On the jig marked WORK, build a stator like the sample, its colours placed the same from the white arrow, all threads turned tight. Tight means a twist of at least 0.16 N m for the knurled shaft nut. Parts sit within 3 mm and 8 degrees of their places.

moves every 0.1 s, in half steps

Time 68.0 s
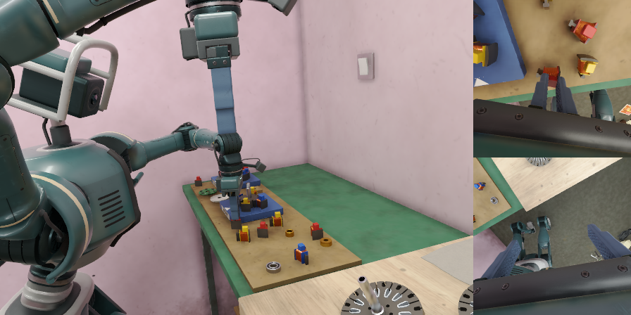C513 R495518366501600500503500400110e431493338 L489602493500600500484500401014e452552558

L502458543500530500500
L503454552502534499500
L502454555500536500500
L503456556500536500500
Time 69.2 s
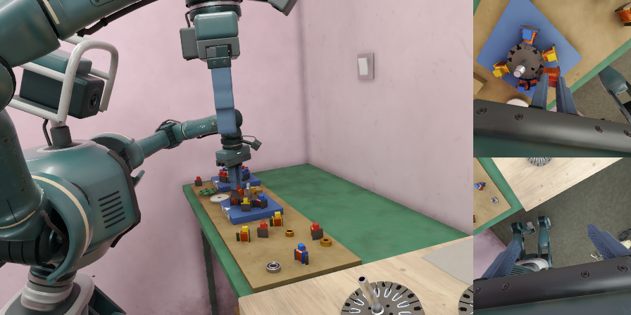C513 R495518366501600500503500400110e431494339 L491591521500600501431501428014e434550568

L500516500
hold
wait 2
L500502500
L500506500
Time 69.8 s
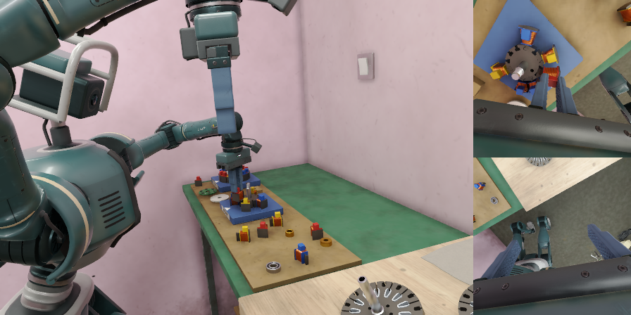C513 R495518366501600500503500400110e431494339 L491593521500600500431500428014e433551568

L500510500500502500500
L500510500
L500510500
L500510500
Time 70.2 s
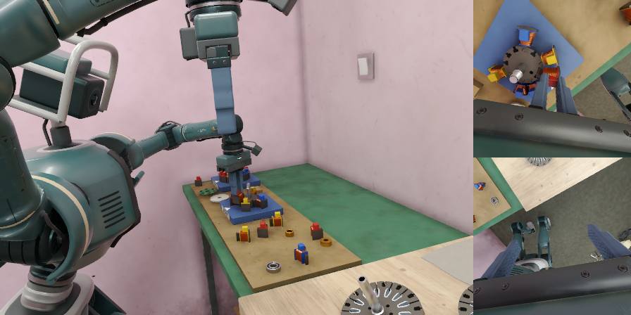C513 R495518366501600500503500400110e431494339 L491595521500600500430500429014e433552568

L500512500
L500512500
L500512500
L500510500
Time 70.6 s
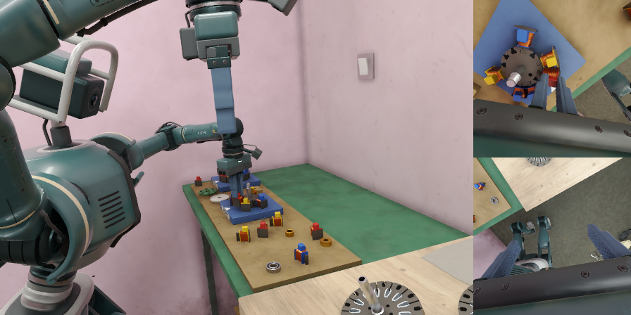C513 R495518366501600500503500400110e431494339 L491598521500600500430500429014e433552568

L500510500
L500510500
L500512500
L500512500
